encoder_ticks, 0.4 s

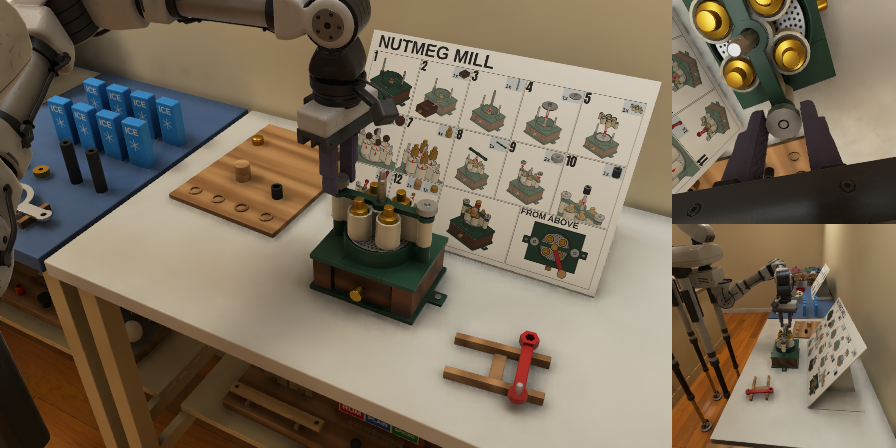R joints -18 113 84 106 66 89 -161, 599 -294 156, 0 0 -100, -95 31 0, 29. Torso joints 605. Base. Camera -114 -543 645, 75 27 -60, 33 -95 -1
1848,3339,3005,3254,2797,3060,212,29,605,0,0,2048

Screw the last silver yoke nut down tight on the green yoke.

1850,3323,2993,3254,2809,3075,336,0,605,0,0,2048
